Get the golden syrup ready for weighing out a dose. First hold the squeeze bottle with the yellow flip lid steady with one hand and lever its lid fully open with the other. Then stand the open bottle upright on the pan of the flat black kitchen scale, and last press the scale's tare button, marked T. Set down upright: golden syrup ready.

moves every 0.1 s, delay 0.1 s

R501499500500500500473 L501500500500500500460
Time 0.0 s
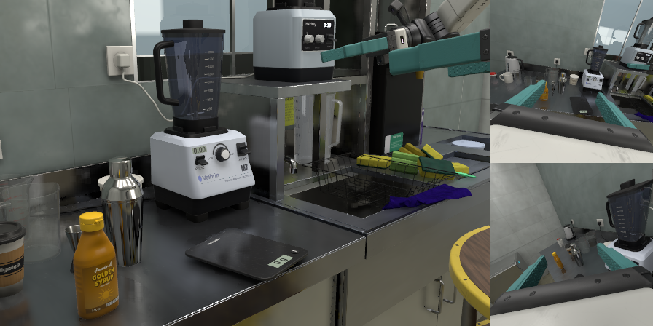C513 R546505541405518474476512596110e640444493 L546504397435518574576507565110e646444395

R497503496501499500500 L497502501500500500460
R489508490501498499500 L491505503499500499460
R480514483502497498500 L484510506499499499460
R473520477503495497500 L477514509499499498460
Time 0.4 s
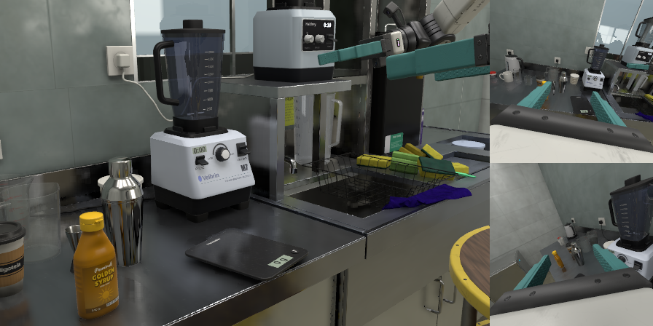C513 R542508539406519472474511596084e640444494 L543505398435520574576507565076e645443394

R468524473504494496500 L472518511498498497460
R466526472504494496500 L468520512498498497460
R466526471504494496500 L467521513498498497471
R465526471504494496500 L466521513498498497500
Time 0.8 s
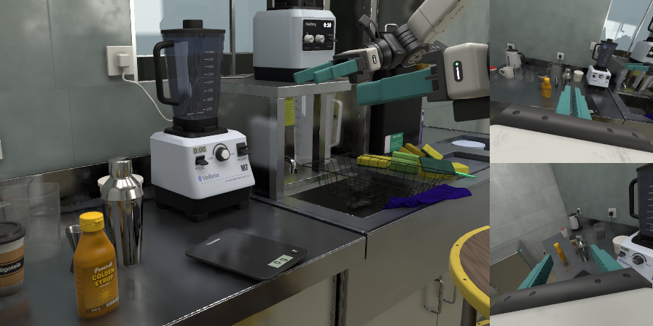C513 R527519527410526465466508594083e634445499 L530514404435524572575505566000e637443388

R465526471504494496500 L467521513498498497500
R465526471504494496500 L466521513498498497500
R465526471504494496500 L466521513497498497500
R465526471504494497500 L466521513497498498500
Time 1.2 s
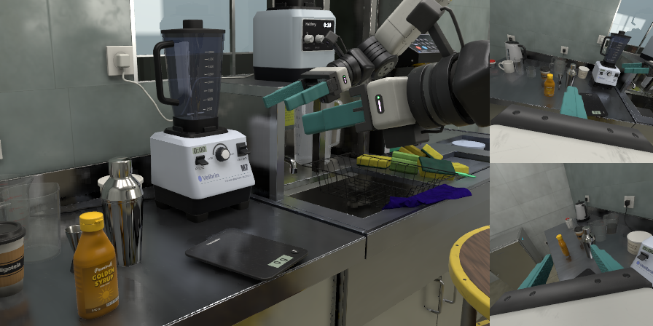C513 R511531515416534458457505590083e623448505 L514524410435529570574503568000e625445380

R465526471504494497500 L466521513498497497500
R465526471504494496500 L466521513498497497500
R465525472504494496500 L466520513498498497500
R465526472504494496500 L466520512498498497500
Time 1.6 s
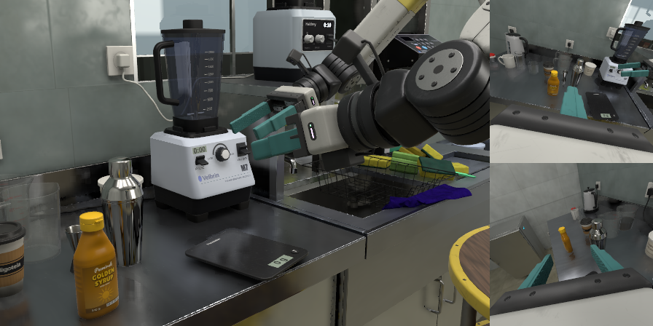C513 R494543502422541452448503586083e609453510 L499533416434535567572503570000e610449374

R465526471504494496500 L466521513498498497500
R465525471504494497500 L466521513498498498500
R466526472504494497500 L466521513497498498500
R466526472504494496500 L466520512497498497500
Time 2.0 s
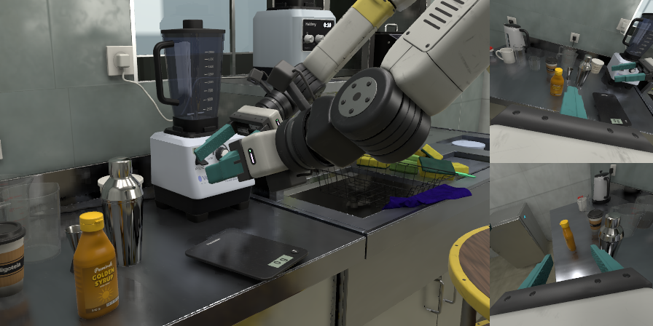C513 R478555489430548447440501580083e592461512 L483543422434539564570502571000e595455371

R465525472504494496500 L466520513498498497500
R465525472504495496500 L466520513498498497500e465522499
R465526472504495497500 L466520513498498497500
R466526472504494497500 L466520512498497497500
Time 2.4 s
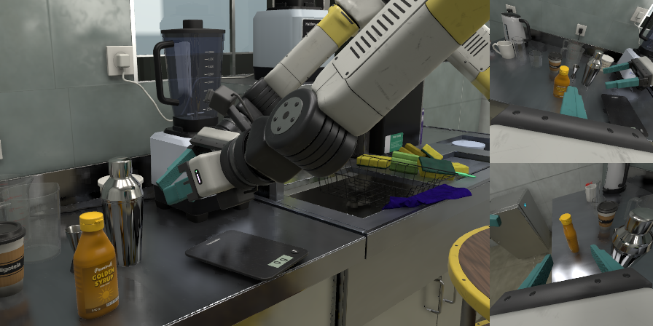C513 R462567477439556444433501574083e575472509 L468552429435545561569500572000e580463371

R467525474504494497500 L469519511498498498500
R470522476504495497500 L474516509498498498500
R477517480503496498500 L481511507
R484511487502498499500 L487507505499499500500
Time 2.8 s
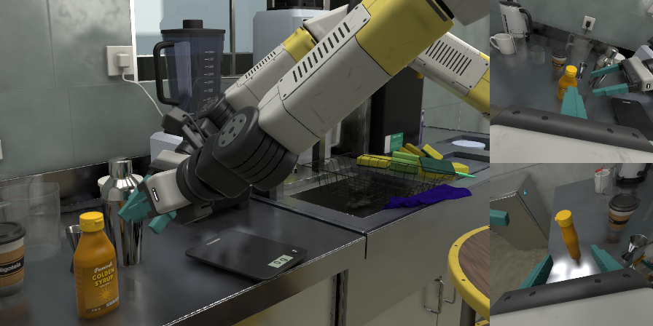C513 R447578466447562442427500568083e559486500 L455560434436549559567500574000e568472374

R492506493501499499500 L493504503499499500500
hold
hold
hold
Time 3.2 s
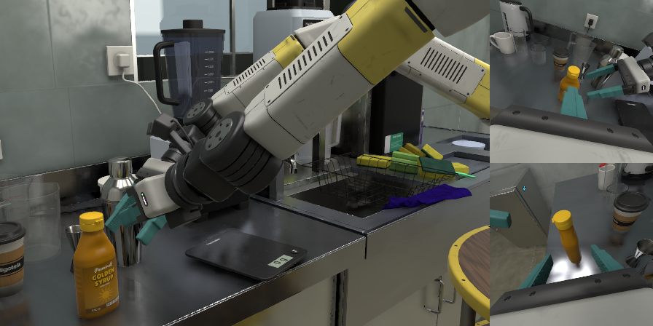C513 R444580463449563442425500567083e555492496 L452562435435550558566500575000e565475376

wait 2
L502498500
hold
R502498500
hold
